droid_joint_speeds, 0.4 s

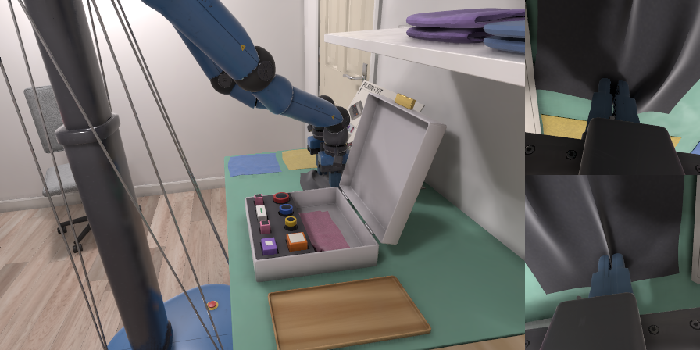R joints -29 37 27 0 -64 -58, 531 32 13, 0 0 -100, 100 -6 0, 2. L joints -5 20 57 0 -76 -85, 533 174 14, 0 0 -100, -100 0 0, 7. Torso joints 795. Base. Camera 228 -870 517, 8 90 -43, 99 -12 -6

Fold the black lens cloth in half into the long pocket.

[0.00, -0.01, 0.02, 0.00, -0.01, 0.00, 1.00, 0.00, -0.02, 0.11, 0.00, -0.11, 0.01, 0.88, 0.000, 0.000, 0.000, 0.000]
